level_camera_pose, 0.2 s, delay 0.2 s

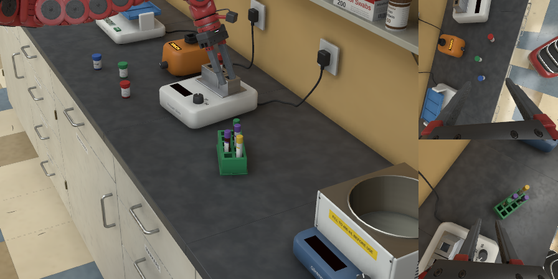R 43 752 1578, 33 91 -26, -62 0 -78, 32. L -471 659 1934, 42 91 0, -62 29 -73, 80. Camera 929, 0 51 86, 100 1 0
R511688645533591474438500422032 L382665733542591500438529427080

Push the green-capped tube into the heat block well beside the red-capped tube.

R513694627521591463413500451032 L382665734542591500438529427080
